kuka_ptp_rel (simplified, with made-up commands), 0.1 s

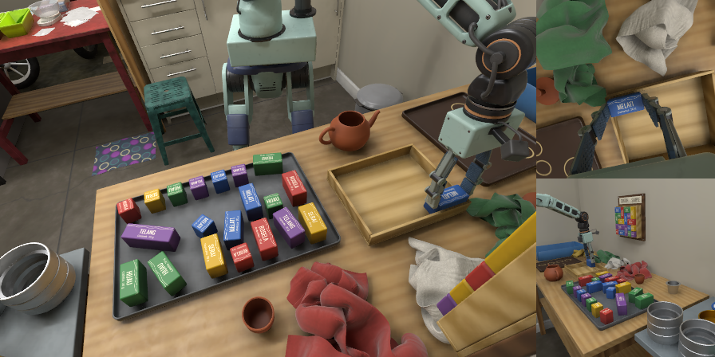R joints -32 62 5 51 -6 60 18, 612 389 861, 10 4 -99, 33 -94 0, 70. Torso joints 335. Camera 982 67 1352, -65 -7 -75, -2 100 -8

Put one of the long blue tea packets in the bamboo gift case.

PTP_REL {A1 -0.02, A2 0.08, A3 -0.01, A4 -0.07, A5 -0.01, A6 0.00, A7 0.01}
GRIP(66.9)
